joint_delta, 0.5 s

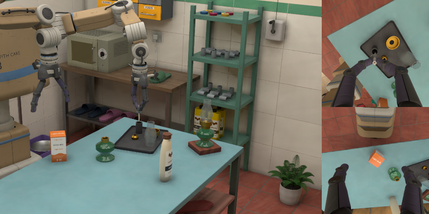R joints 118 -13 -96 78 -84 27 91, 346 15 949, 0 0 -100, 0 100 0, 126, tips 0 -74 146, 0 74 147. L joints 116 49 -122 94 -75 14 -59, 412 397 857, 0 0 -100, 98 -20 0, 5, tips 0 9 145, 0 -12 146. Torso joints 424. Base. Camera 1715 -987 1542, -61 71 -34, 75 66 3

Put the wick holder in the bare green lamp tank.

R500499499499500500500500 L516319516428504578916495t500485493i500523489 B500500500
